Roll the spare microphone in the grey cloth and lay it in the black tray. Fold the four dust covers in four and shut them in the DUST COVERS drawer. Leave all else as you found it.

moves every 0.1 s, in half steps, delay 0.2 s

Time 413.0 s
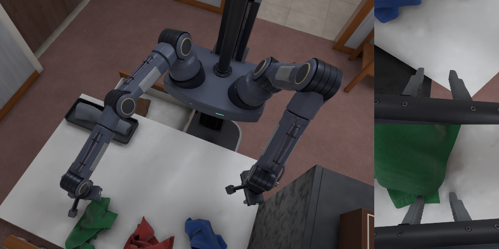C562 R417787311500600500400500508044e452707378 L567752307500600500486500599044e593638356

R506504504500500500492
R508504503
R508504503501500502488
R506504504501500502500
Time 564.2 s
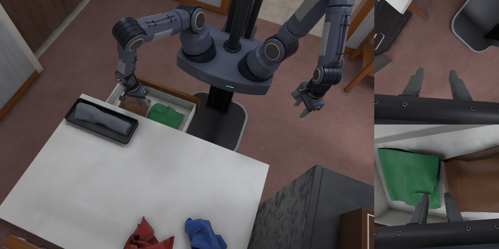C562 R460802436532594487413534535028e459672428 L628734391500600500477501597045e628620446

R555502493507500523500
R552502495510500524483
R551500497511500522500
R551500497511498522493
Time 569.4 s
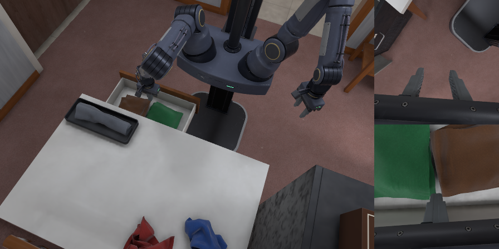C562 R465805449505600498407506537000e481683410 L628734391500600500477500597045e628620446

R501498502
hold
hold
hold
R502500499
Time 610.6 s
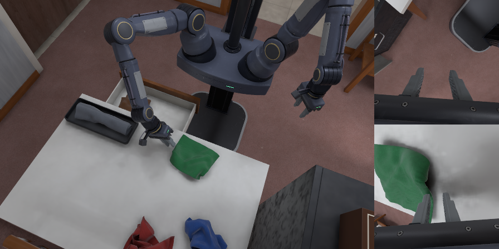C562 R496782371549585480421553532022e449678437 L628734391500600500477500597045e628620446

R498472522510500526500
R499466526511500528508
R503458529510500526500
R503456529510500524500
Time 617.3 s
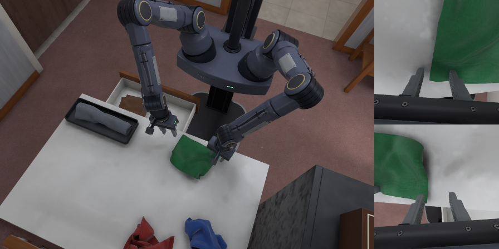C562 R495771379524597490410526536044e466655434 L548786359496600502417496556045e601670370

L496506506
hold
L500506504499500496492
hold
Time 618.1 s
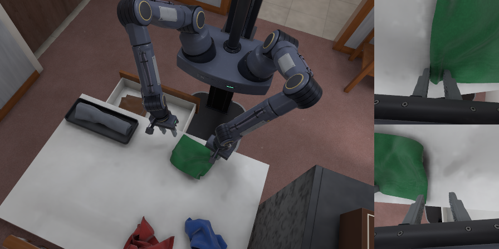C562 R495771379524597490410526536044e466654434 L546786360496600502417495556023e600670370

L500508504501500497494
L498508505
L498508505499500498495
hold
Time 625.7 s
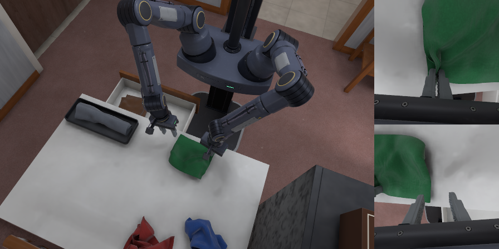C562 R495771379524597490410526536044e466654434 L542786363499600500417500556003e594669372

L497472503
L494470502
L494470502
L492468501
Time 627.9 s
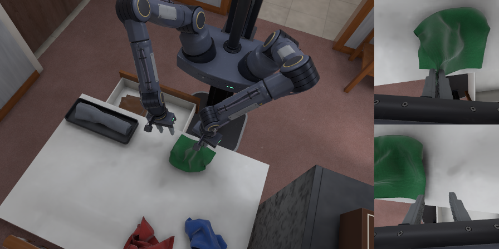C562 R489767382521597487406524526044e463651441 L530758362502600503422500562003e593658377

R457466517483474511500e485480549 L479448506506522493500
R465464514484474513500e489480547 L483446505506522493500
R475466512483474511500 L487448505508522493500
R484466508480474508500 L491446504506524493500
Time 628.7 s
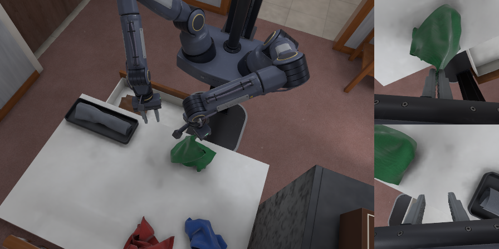C562 R475754387517593468402513485041e456645463 L523737364515598509446500584003e586656381

R497466503473478498500 L496446501505526490500
R499466503473478498500 L496446501505526490500
R499466503473478498500 L498446501503526492500
R501466502475478497500 L500448500503526492500
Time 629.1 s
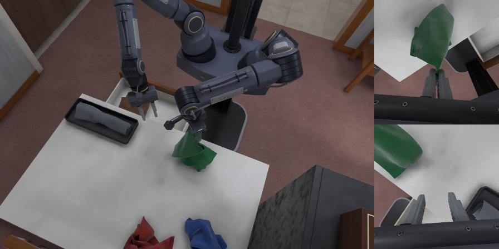C562 R474747387525586455406510467041e450648475 L521725364523597508463501593003e581655383

R503466501473478498500 L502446499503526490500
R504468500473478498500 L502448499503526490500
R504470500475478497500 L504450500503526490500
R508470499477482492500 L504452500502524493500
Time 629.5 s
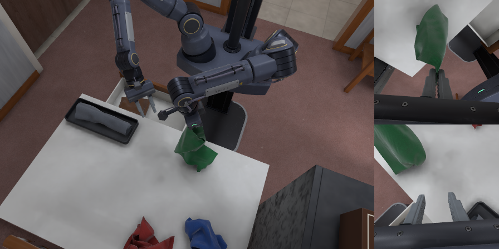C562 R474740387534576445413504452041e443655487 L521715364530595506480500598003e577653386

R510470498480484487500 L506452498500522494500e483486522
R514472497483486485500 L507452497500520494500e485478527
R516472496483488485500 L510452498500518494500e486476529
R519472495483488483500 L512452497498518494500e489476528
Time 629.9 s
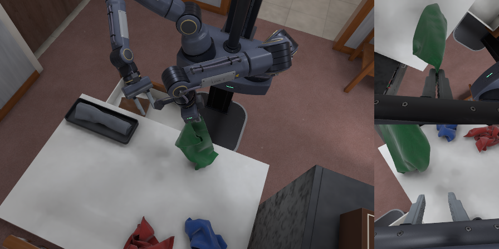C562 R475734387546565439420501440041e437667495 L521705363536593501497500600003e574650391

R521472494483486483500 L514454497498520494500e492478529
R523472493483486483500 L516454496498520494500e492478529
R525474492483486485500 L517456495500520494500e494480528
R529476491483486485500 L517456495500520494500e495482526
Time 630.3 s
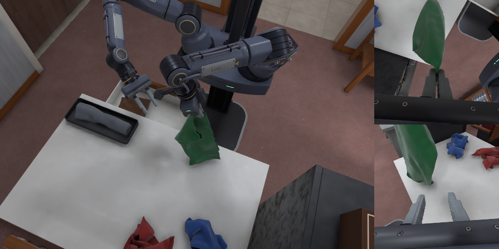C562 R478729386559551437426503433041e433680498 L523695362539592495510501599003e572645397

R531474490483486483500 L517456495498520494500e499482524
R532476489483486483500 L520456496498520494500e502480523
R534476489483486483500 L524458495500520494500e503480525
R536478488483488485500 L524458495500520494500e505480524
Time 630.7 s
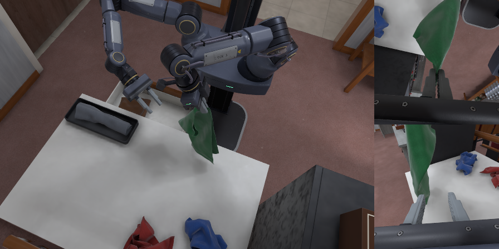C562 R483724384570536438433502426041e430693496 L526687361542590489524501597003e572641402

R534478489483488485500 L524462495499518496500e505482519
R523486493490492491500 L516474498499510496500e505490513
R510494498 L508490499499504498500e498498505
L503498501
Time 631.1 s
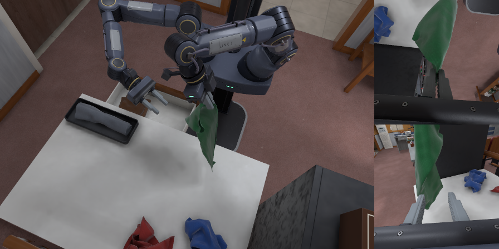C562 R490720381578522442440500420041e430703492 L530679360543589483537500593003e574637406

hold
hold
hold
R504500500
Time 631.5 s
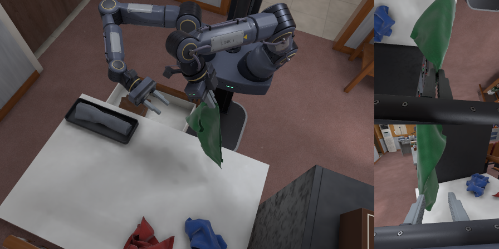C562 R490720381579521442441500420041e430703492 L530678360544588483537500593003e574637406

L504500500
R504498500
L505498502
L505498502
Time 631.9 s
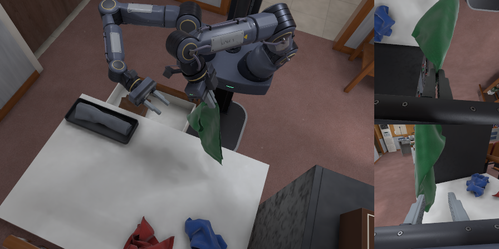C562 R490720381579521442441500420041e430703492 L530679360544588483537500593003e574637406

hold
hold
hold
hold
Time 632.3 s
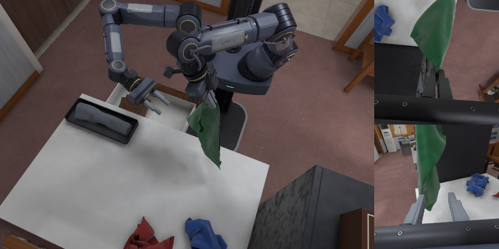C562 R490720381579521442441500420041e430703492 L530678360544588483537500593003e574637406

hold
hold
hold
hold
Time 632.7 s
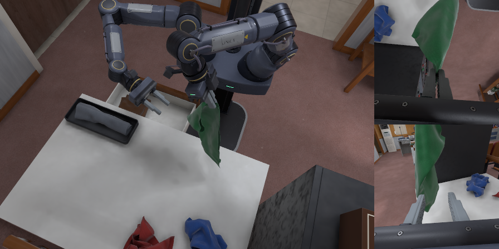C562 R490720381579521442441500420041e430703492 L530678360544588483537500593003e574637406

hold
hold
hold
hold
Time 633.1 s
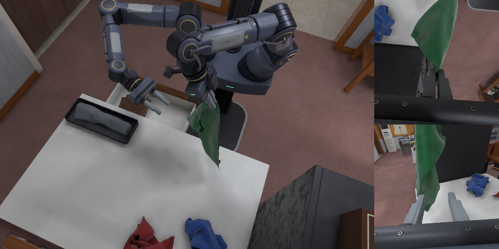C562 R490720381579521442441500420041e430703492 L530678360544588483537500593003e574637406

hold
hold
hold
hold
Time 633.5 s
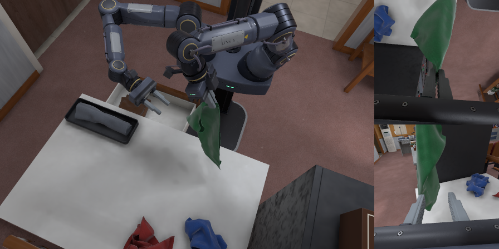C562 R490720381579521442441500420041e430703492 L530678360544588483537500593003e574637406

hold
hold
hold
hold
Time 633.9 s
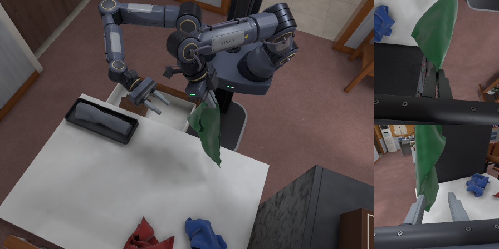C562 R490720381579521442441500420041e430703492 L530678360544588483537500593003e574637406

hold
hold
hold
hold
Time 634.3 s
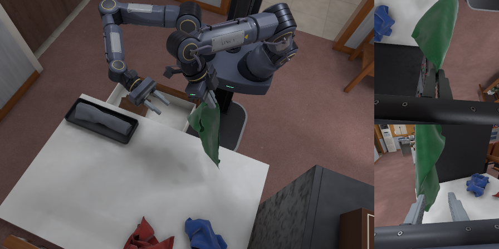C562 R490720381579521442441500420041e430703492 L530678360544588483537500593003e574637406

hold
hold
hold
hold
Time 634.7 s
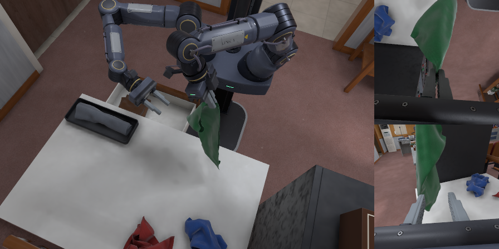C562 R490720381579521442441500420041e430703492 L530678360544588483537500593003e574637406

hold
hold
hold
hold
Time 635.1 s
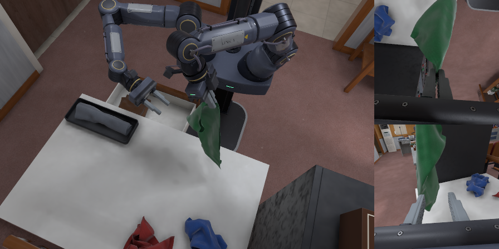C562 R490720381579521442441500420041e430703492 L530678360544588483537500593003e574637406

hold
hold
hold
hold
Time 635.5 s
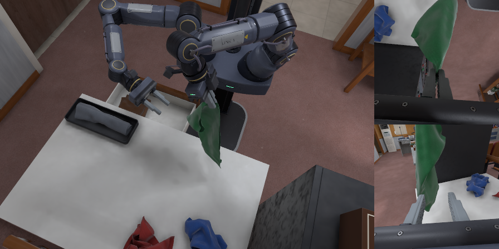C562 R490720381579521442441500420041e430703492 L530678360544588483537500593003e574637406

hold
hold
hold
hold
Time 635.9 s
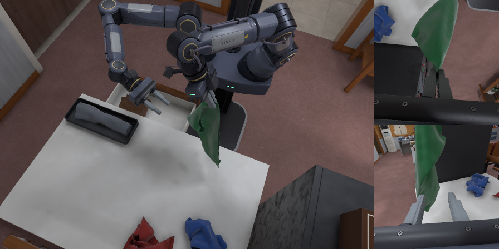C562 R490720381579521442441500420041e430703492 L530678360544588483537500593003e574637406

hold
R504492500500498500500 L503498501500514500500
R506486500501496502500 L502498499500528500500
R508480499501494504500 L502498499501536502500
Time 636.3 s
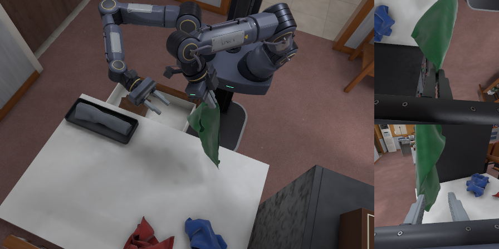C562 R490719381579521442441500419041e429703491 L530679360543588481540500592003e575636406

R506480498502494506500 L502498499501536502500
R506482498502494506500 L502498499498536501500
R506482498501494504500 L500498500498536501500
R507482497503496503500 L500498500500536500500
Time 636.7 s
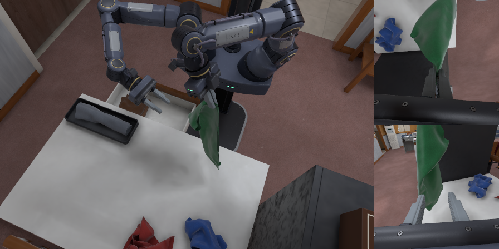C562 R491716380581524446444500417041e429699489 L530678359537588471562500579003e580633408

R507480497503496503500 L502498499501536502500
R508482499501494504500 L502500499501536502500
R508482499501494504503 L502500499500536500500
R507482497501494504500 L499498498500536500500
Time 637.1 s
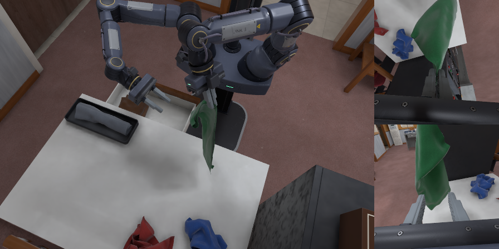C562 R492712379582527449447500415041e430695486 L530678359528589463579500561003e587630409

R507482497501494504500 L499498498500536500500
R508484499502494506500 L502498499500536500500
R508484499502496506500 L502498499500534500500
R508482499503496503500 L500498500501534502500
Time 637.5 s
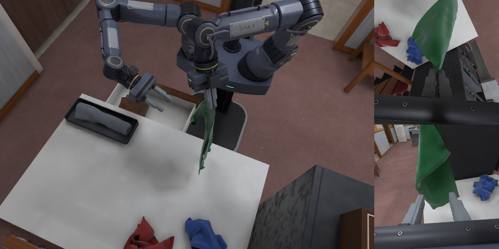C562 R493709379583530453451500413044e430691483 L529679358518588457592500538003e593628410

R507482497503494503500 L500498500501536502500
R509482496501494504500 L500498500498536501500
R510482498501494504500 L500498500498534501500
R508482499501494504500 L501498502500534500500
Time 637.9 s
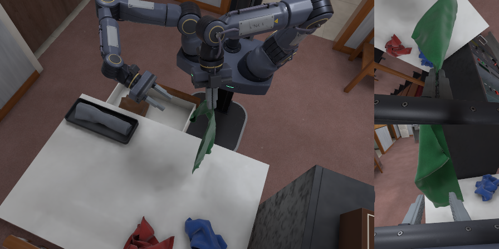C562 R494706378584533457454500411044e431687480 L529678358507588454599500515003e599626411

R508482499501494504500 L501498502501536502500
R509484496501494504500 L500498500501536502500
R512484497501494504500 L500498500500534500500
R511484496502494506500 L498498501500534500500
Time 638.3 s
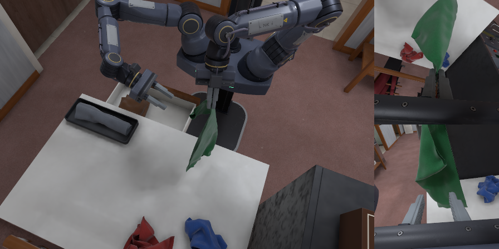C562 R495703377585536461458500409044e431684477 L528678358495588454599500490003e605626412

R510482498502494506500 L500500500500534500500
R510484498501492504500 L500500500501534502500
R510484498501492504500 L500498500501534502500
R512484497501494504500 L500498500500534500500
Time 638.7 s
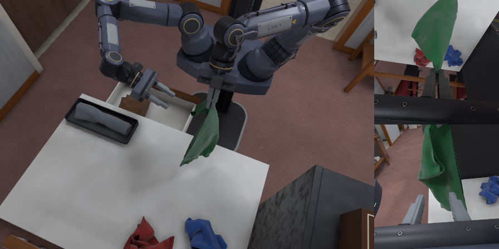C562 R497699376585539465462500407044e433681474 L527678357484588456594500466003e610626412

R512484497500494504500 L502498499498534501500
R512484497500494504500 L501498497498534501500
R512484497501494504500 L500498500500534500500
R512484497501494504500 L500498500500534500500
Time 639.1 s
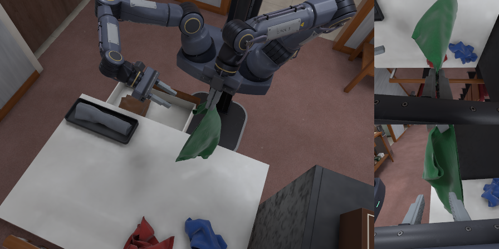C562 R499697376586542470467500406044e434679470 L527678357474588461583500445003e614626412

R512484497501494504500 L500498500501534502500
R512484497502494506500 L502498499501534502500
R512484497502494506500 L501498497500534500500
R512486497501494504500 L502500499500530500500e512516476
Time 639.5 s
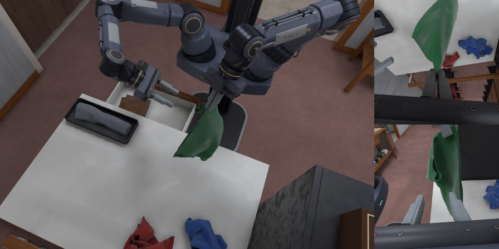C562 R501694375586545474471500404044e436676467 L527678357465588469567501426003e618627410

R510486498501494502500 L499502503502528499500e518530454
R508490499501494502500 L500500500500522500500e523542439
R506492500 L504498499
L504498500500504500500
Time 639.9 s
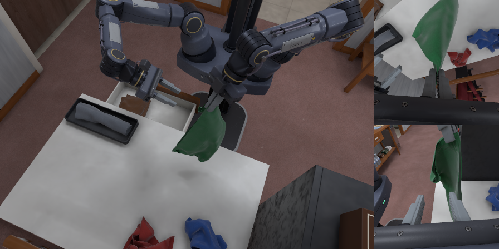C562 R502691374586547478475501403044e437674463 L526679356460588476551500414003e621632402

hold
hold
L503498501
hold
